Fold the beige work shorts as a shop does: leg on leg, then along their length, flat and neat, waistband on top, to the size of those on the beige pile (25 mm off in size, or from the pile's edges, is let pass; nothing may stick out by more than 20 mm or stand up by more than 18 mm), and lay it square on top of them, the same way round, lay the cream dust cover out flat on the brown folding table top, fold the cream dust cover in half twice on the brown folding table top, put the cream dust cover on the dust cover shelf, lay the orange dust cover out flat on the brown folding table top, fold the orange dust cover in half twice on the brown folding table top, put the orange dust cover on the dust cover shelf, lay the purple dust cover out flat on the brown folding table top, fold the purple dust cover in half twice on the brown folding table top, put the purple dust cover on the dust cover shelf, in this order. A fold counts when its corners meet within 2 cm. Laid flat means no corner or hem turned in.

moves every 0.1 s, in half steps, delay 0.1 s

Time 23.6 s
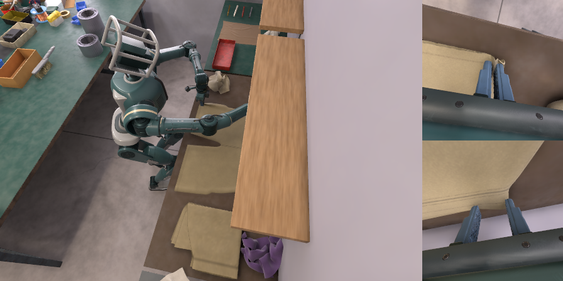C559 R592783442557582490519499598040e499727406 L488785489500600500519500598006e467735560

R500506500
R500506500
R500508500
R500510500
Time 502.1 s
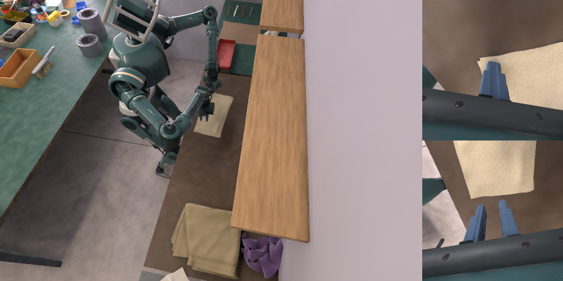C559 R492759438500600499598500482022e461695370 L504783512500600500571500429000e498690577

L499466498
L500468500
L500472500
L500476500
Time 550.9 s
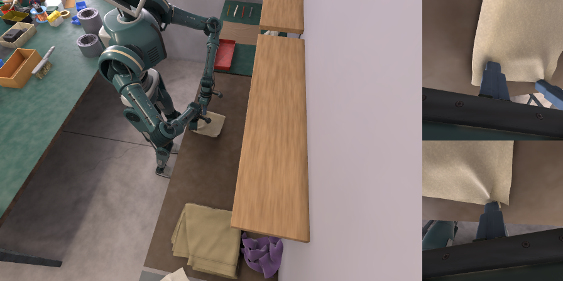C559 R474782440487598512500512401000e453695372 L491783467492595471475470408000e503688545

R507468508 L500500500
R510470510
R511472512 L500502500
R509476511
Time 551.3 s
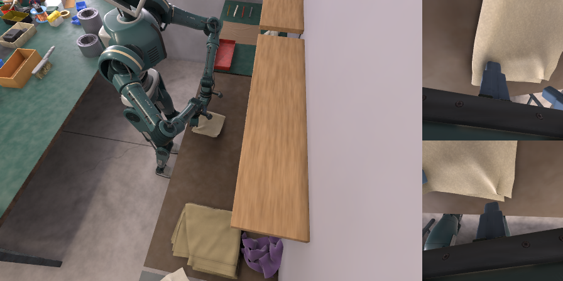C559 R476776442487598512500512401000e455692372 L491783467492595471475470408000e503688545

R507482508
R505490504
R501496502 L500502500
hold
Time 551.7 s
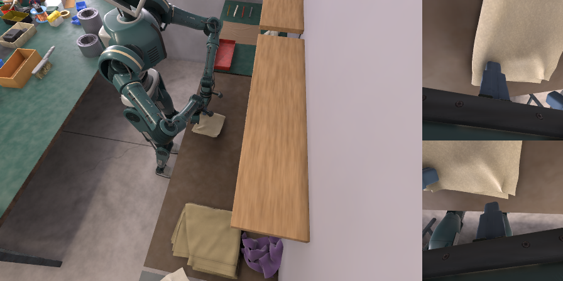C559 R477773444487598512500512401000e456691373 L491783467492595471475470408000e503688545

R500500500
hold
R500500500500500500540 L500500500500500500540
R501500502500500500540 L501490502500500500540
R502498503499500498540 L505480504500500500540
R507496508498504497540 L514470504502500499537
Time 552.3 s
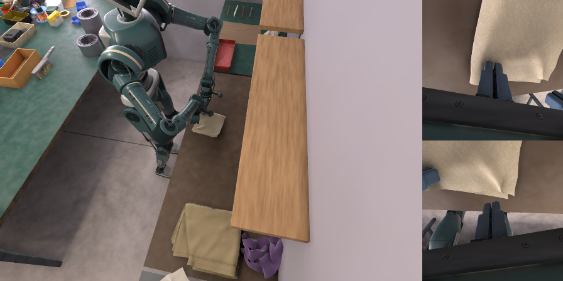C559 R477773444487599512500512401011e456691373 L492782467492595471475470408012e503687546

R510492513496508493533 L522464499503502498500
R510492517495510491500 L535468493504504500500
R508492518494510490500 L543476491504502500500
R509492520494510490500 L548480491503502498500
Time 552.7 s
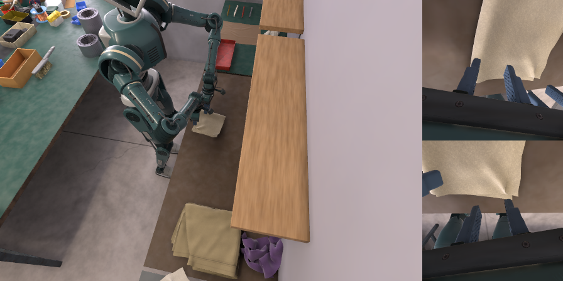C559 R479771447493599509494509401047e458692375 L498775467492596473473472408045e505682545

R510492525497510490500e517502518 L550482490503504498500
R512494528496512489500 L551484489504504500500
R514494531493512488500 L550488487506504499500
R517498537490514487500 L540496489509504495500
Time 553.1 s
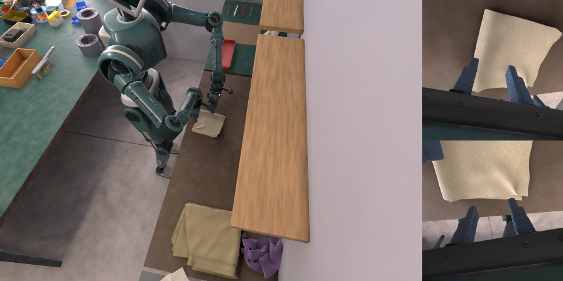C559 R481770452502600506486506401048e462694380 L509771465492597477471475408044e505680542

R521500541488516486500 L531498489509504495500
R524500546488516486500 L524500489510504497500
R525500548489514485500 L520500491510504497500
R524504546490514487500e530514564 L516500491509504495500
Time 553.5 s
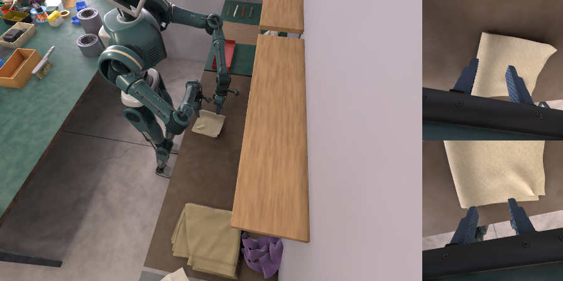C559 R486770462513599496475499403048e469698393 L515771463494598484467483407044e505680535

R522504543489514488500e528512565 L516500491510506494500
R519502537487516485500e523514563 L512502493511506496500e495492464
R513506527487516485500e514514556 L509504495511506496500
R508520514492510491500 L505514497
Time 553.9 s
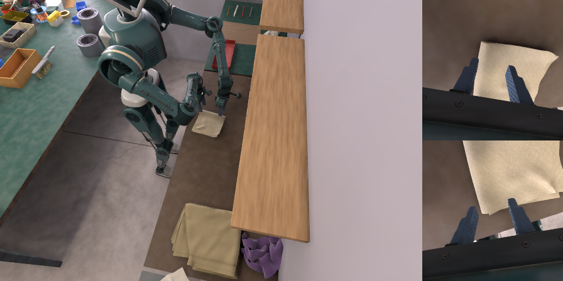C559 R490770471522596485464494407048e474701407 L518771461496600492463491408044e505679528

R503532505498504497500 L502528499
R500530500 L500530500
R502520499 L502522499
R499510498
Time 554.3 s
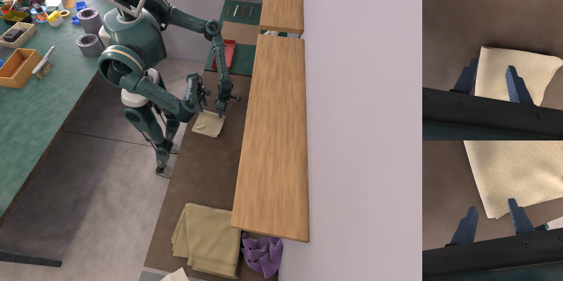C559 R491776472524595482461493408048e473704409 L519776461497600494462493408044e503683526

hold
R500500500 L500500500
hold
hold
R499500503500498500500 L500500504502498499500
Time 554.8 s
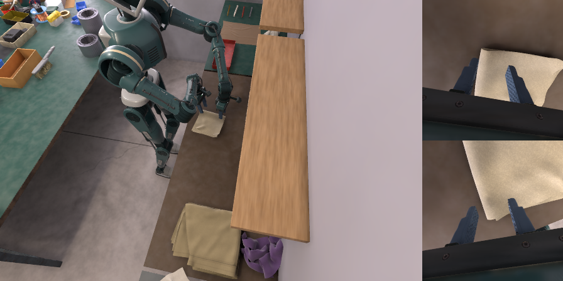C559 R491777472524595482461493408048e473704409 L519777461497600494462493408044e503683526

R499502505500496500500 L501502509502496499500
R498506508500494500500 L502506511500494500500
R498512508500494500500 L502512511
R500516504 L501518506500496500500
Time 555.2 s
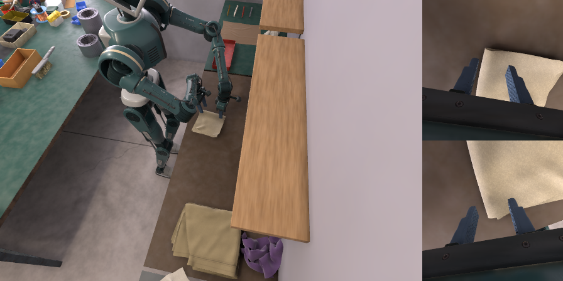C559 R491778473525595483464493407048e473705410 L519779463498600494465494407044e503684528

R501518502 L501520502
R500518500 L498520501
R500518500 L500518500
R499514498 L500512500
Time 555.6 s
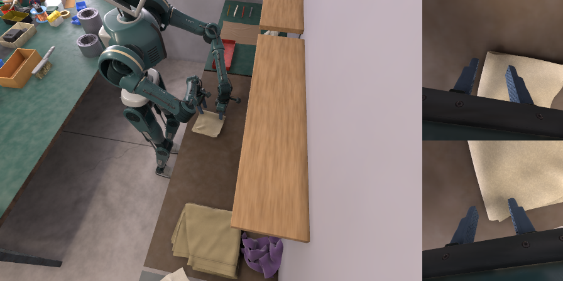C559 R491782473525595483465493407048e472707411 L519783463498600494466494406044e502687527

R499508498 L500508500
R500504500
L500502500
hold
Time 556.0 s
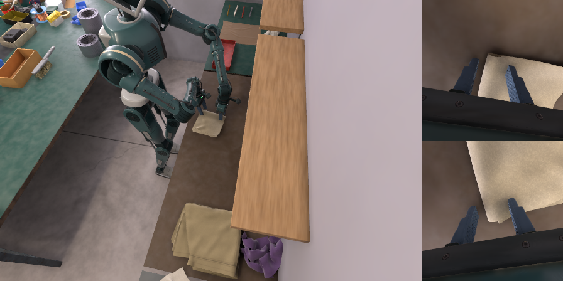C559 R491783473525595483465493407048e471707411 L519784463498600494466494406044e502688527

hold
R500500500 L500502500
R500502500 L500504500
R502504499 L500504500
R502506499 L499504498
R502506499 L499506498
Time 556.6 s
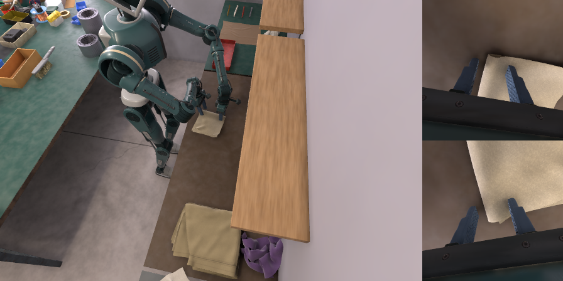C559 R491784473525595483465493407048e471707411 L519785463498600494466494406044e502688526

L500506500
R500504500
L500502500
hold
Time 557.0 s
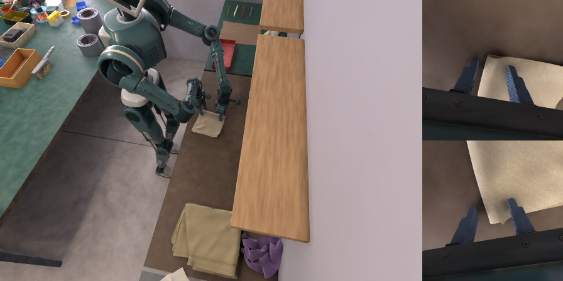C559 R491785473525595484465493407048e471708411 L519785463498600494466494406044e501689526

hold
R501504497500500500492 L500502500500500500492
L499502498
R500502496
R497502495498500501492 L499502498501500502492
L499502498
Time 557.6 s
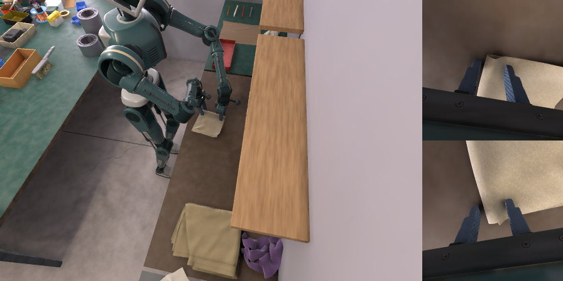C559 R491785473525595484465493407036e471708411 L519785463498600494466494406033e501689525

R499502498500500500492 L499502498500500500492
R501504497 L501504497
R501504497501500502492 L502504499500500500492
L499504498
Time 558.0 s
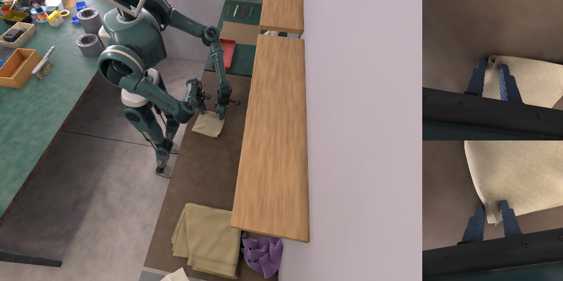C559 R491785472525595483465492407022e471708410 L518785462498600494466494406020e501689525

R498504497500500500492 L498506497500500500493
R498504497 L497506495
R499506494500500500495 L497506495500500500495
L497504495
